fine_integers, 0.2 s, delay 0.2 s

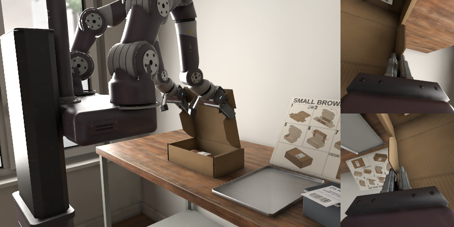R 507 -126 226, 74 -13 -66, 18 98 1, 13. L 505 118 223, 74 11 -66, -15 99 -1, 11. Base. Camera -330 -828 411, 61 78 -16, 78 -62 -3
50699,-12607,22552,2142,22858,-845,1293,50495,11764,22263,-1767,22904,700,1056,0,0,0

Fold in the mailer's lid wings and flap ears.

52085,-11618,23090,2293,23379,-847,0,51837,10821,22806,-2011,23449,759,13,-6,3,0
